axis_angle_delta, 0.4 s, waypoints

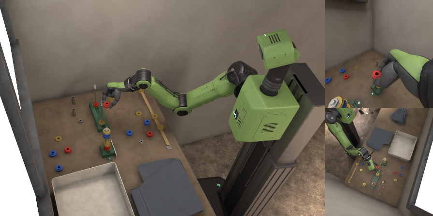R 627 -265 1006, 40 27 -88, 61 -79 3, 15, tips 15 25 124, 15 65 125, 7 45 63, -10 43 55. Base. Camera 694 774 2109, -21 -65 -73, -98 18 11

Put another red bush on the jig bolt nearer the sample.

position: 1.8 -3.4 0.1; rotation: 0.12 0.23 -0.97 5.0; gripper: 0.0; thumb: 0.1 1.2 -0.3; index: 0.2 -1.0 -0.3; middle: 0.0 0.0 0.0; ring: 0.0 0.0 0.0
base: 0.0 0.0 0.0
